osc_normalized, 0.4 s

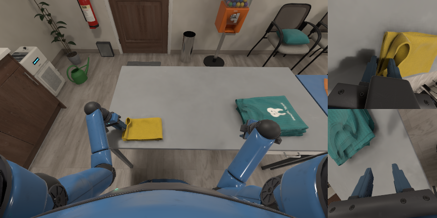R 399 -430 910, 37 -20 -91, -85 31 -42, 44. L 470 259 816, 0 -43 -90, 2 -90 43, 27. Base. Head 0 56. Camera 101 0 1565, 56 0 -83, 0 -100 0

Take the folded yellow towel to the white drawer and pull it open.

[0.000, 0.000, 0.000, 0.000, 0.000, 0.000, 0.07, -0.007, 0.076, 0.053, 0.225, -0.065, 0.015, 0.40, 0.000, 0.000, 0.000, 0.000, 0.000]
